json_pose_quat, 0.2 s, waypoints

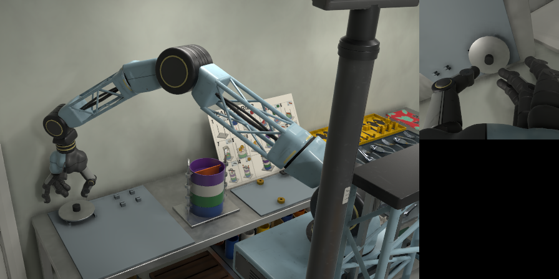R 831 398 104, 11 -7 -99, 52 85 -1, 40, tips 0 -33 176, 30 83 178, 0 30 178, -30 30 178. Base. Camera -506 774 972, 74 -51 -45, -56 -83 2
{"arm": {"position": [0.831, 0.398, 0.104], "rotation": [0.063, 0.272, 0.960, -0.021], "gripper": 0.040, "thumb": [0.000, -0.033, 0.176], "index": [0.030, 0.083, 0.178], "middle": [0.000, 0.030, 0.178], "ring": [-0.030, 0.030, 0.178]}, "base": [0.000, 0.000, 0.000]}

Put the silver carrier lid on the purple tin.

{"arm": {"position": [0.831, 0.398, 0.100], "index": [0.030, 0.084, 0.178], "middle": [0.000, 0.031, 0.178], "ring": [-0.030, 0.031, 0.178]}}
